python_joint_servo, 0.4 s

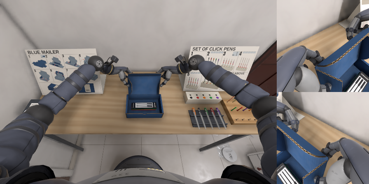R joints 56 42 -65 80 98 -53 13, 571 -123 149, -38 51 -77, 89 42 -17, 39, tips 12 19 124, 24 73 125, 6 72 125, -10 40 66, -21 39 59. L joints 46 29 -48 83 76 -62 23, 569 46 149, -37 -51 -77, -90 41 16, 36, tips 12 -21 124, 24 -71 125, 6 -72 125, -10 -40 66, -21 -39 59. Torso joints 769. Base. Head 0 54. Camera 123 0 671, 58 0 -81, 0 -100 0
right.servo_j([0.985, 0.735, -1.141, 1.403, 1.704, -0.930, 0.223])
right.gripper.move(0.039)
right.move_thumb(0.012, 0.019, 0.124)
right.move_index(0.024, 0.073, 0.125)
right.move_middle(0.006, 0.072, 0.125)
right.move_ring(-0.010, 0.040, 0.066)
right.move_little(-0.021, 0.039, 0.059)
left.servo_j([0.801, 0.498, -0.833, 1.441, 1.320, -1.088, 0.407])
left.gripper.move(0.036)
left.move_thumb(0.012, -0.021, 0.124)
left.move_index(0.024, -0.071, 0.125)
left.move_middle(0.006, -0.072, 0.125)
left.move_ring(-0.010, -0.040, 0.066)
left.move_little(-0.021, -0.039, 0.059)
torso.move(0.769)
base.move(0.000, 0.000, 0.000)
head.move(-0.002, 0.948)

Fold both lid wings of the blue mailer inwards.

right.servo_j([0.949, 0.713, -1.130, 1.367, 1.746, -0.905, 0.327])
right.gripper.move(0.026)
right.move_thumb(0.015, 0.029, 0.123)
right.move_index(0.023, 0.071, 0.125)
right.move_middle(0.006, 0.070, 0.125)
right.move_ring(-0.010, 0.041, 0.062)
right.move_little(-0.021, 0.040, 0.055)
left.servo_j([0.761, 0.469, -0.807, 1.403, 1.344, -1.056, 0.513])
left.gripper.move(0.002)
left.move_thumb(0.016, -0.039, 0.121)
left.move_index(0.023, -0.063, 0.123)
left.move_middle(0.006, -0.065, 0.123)
left.move_ring(-0.010, -0.040, 0.060)
left.move_little(-0.020, -0.040, 0.055)
